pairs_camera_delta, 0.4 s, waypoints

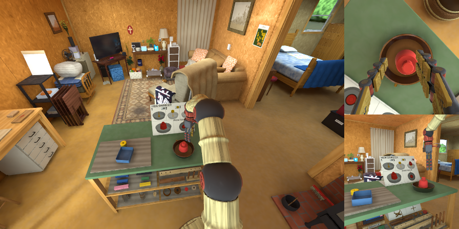R 142 175 1081, 6 83 56, -60 48 -64, 56. Camera 1008, 0 -78 -63

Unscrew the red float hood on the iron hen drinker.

position x=-18 y=-10 z=+21 rotation rx=+4.6 ry=+0.7 rz=+4.7
